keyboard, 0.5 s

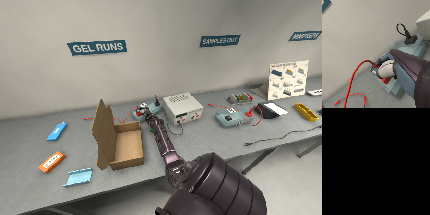R -164 509 570, -94 18 28, 29 5 96, 0, tips 23 41 101, 21 45 106, 6 38 103, -9 37 47, -19 35 42. Base. Head -50 40. Camera 611, 0 65 76, 100 0 0

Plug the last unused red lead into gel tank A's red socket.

> r1 z9 thumb 1 -37 17 index 8 38 14 middle 3 22 4 ring 0 -1 2 little 0 0 1
